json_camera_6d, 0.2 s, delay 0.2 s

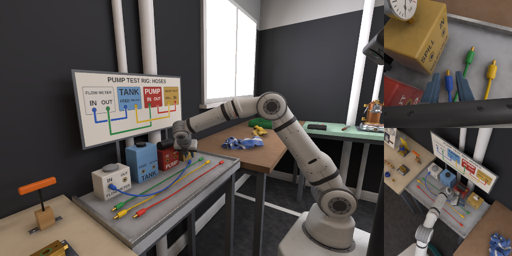R -14 143 977, 16 59 79, 98 2 -21, 26. Camera 391, -2 -98 -20
{"arm": {"position": [-0.014, 0.143, 0.977], "rotation": [0.138, -0.805, 0.577, 0.978, 0.018, -0.209], "gripper": 0.026}}

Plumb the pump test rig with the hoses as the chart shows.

{"arm": {"position": [-0.015, 0.175, 0.983], "rotation": [0.144, -0.805, 0.576, 0.976, 0.019, -0.217], "gripper": 0.026}}
